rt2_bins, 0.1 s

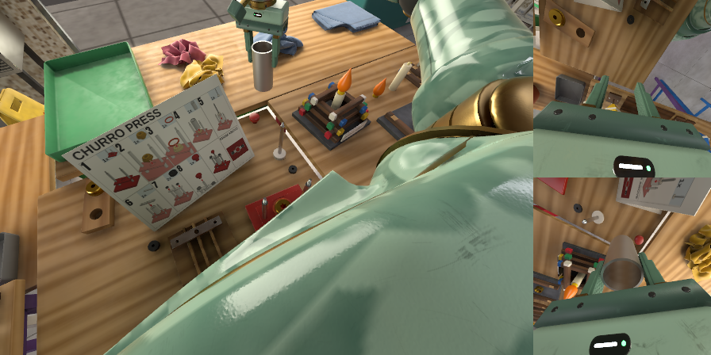R 519 -358 303, 0 -1 -100, 86 51 -1, 56. L 403 293 352, -1 0 -100, -100 -1 1, 47. Base. Head -39 62. Camera 110 -37 612, 36 -30 -88, -63 -78 0

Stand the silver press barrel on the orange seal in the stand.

0 128 128 128 128 128 128 150 128 128 128 128 128 128 147 117 120 124 128 128
